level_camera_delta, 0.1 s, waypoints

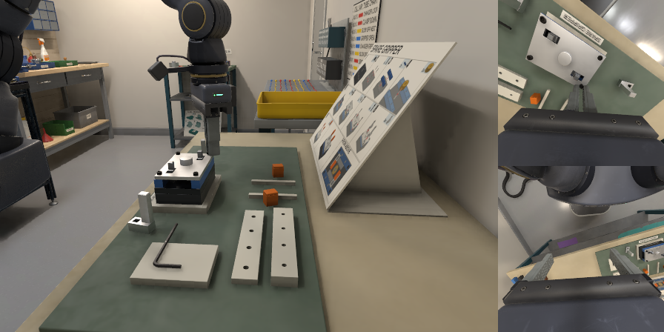R -372 -55 212, 0 100 0, 31 0 95, 110. L -70 182 576, 0 100 0, -36 0 93, 7. Base. Camera 266, 0 36 93, 100 1 0

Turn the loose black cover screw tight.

R499500500500500500500 L500500496500562500506 B500500500
